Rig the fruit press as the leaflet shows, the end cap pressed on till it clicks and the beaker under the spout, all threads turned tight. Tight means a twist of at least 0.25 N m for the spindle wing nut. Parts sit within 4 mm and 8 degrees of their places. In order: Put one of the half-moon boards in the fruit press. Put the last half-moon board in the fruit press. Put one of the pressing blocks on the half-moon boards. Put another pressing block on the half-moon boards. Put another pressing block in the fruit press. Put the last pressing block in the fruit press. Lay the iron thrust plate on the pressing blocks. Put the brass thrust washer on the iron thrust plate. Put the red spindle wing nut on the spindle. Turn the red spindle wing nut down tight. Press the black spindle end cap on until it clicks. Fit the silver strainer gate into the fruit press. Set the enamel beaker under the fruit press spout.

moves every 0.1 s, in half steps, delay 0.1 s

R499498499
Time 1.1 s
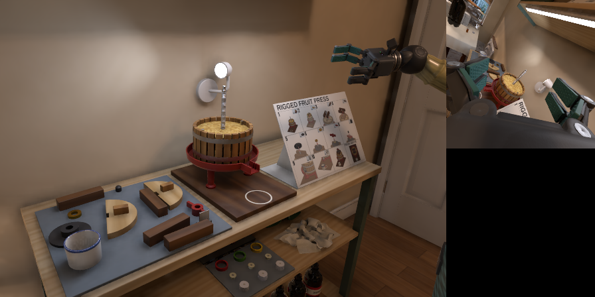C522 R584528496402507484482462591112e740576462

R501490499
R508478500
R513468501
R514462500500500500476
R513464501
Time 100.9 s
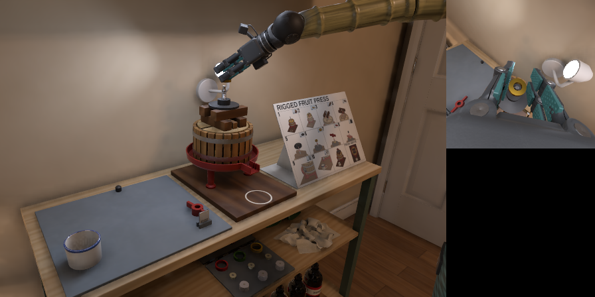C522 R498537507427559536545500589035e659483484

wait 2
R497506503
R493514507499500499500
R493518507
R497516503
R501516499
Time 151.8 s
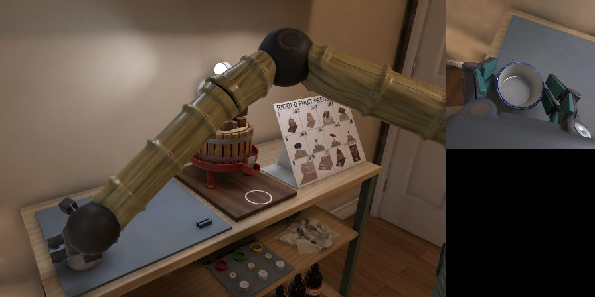C522 R419619401457565563583500556078e528516420

hold
hold
hold
R501480501
R507458504
R530444518
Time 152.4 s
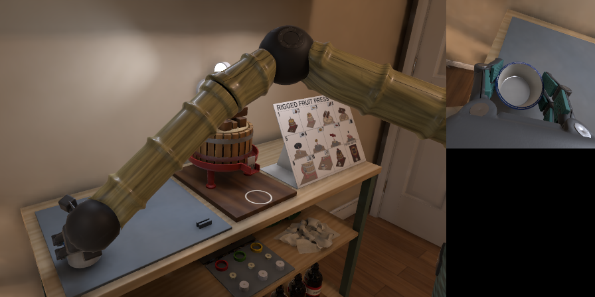C522 R419614401457565563583500556074e529512421

R557446534500502500500
R574456545500504500500
R584468552500506500500
R591480556500508500500
R592488558500508497500
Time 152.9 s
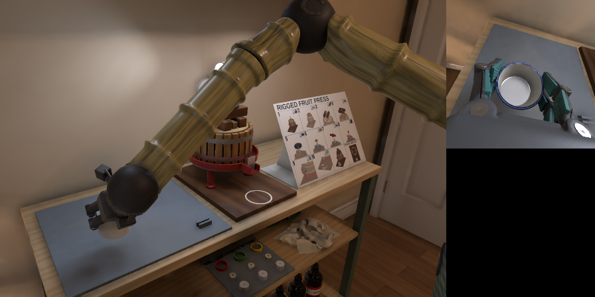C522 R439604414459564565585501553074e543498435

R592492558500508497500
R592494558499508499500
R592498558500508500500e554468545
R592500558501508499500e554470542
R591502556500508497500e555476544
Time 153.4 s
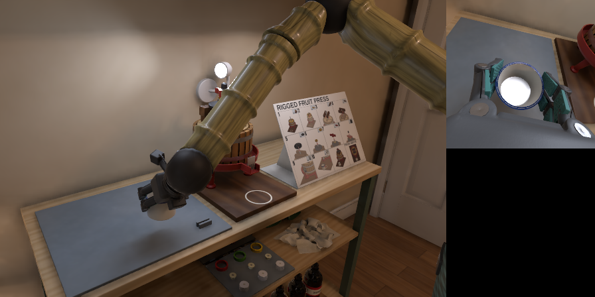C522 R465603430463564567588501548074e558488449

R591504556499508499500
R594506559500508500500
R592508558501508499500
R591510556501508499500
R589512555499508499500
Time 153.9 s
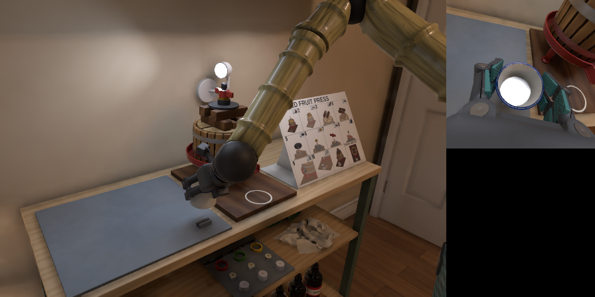C522 R489604445467565569591501542074e575484462

R591516556499508499500
R589516555501508499500
R584520552501506499500
R578524546500506500500
R558528535
